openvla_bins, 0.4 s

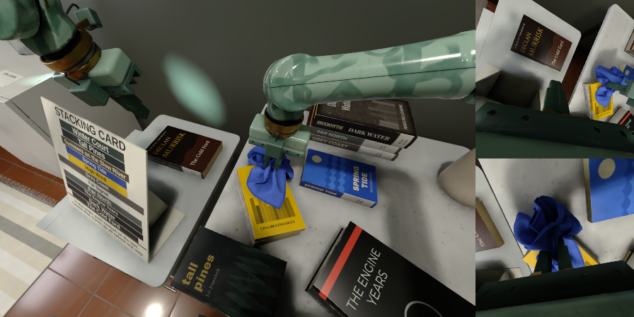R 82 13 464, 0 62 79, 93 29 -22, 11. L -193 -93 389, 25 37 89, 96 3 -27, 0. Base. Head 9 52. Camera 1191, 0 -62 -78

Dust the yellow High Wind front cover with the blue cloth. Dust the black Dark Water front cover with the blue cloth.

131 128 128 128 128 128 14 128 128 128 128 128 128 0 128 128 128 128 128
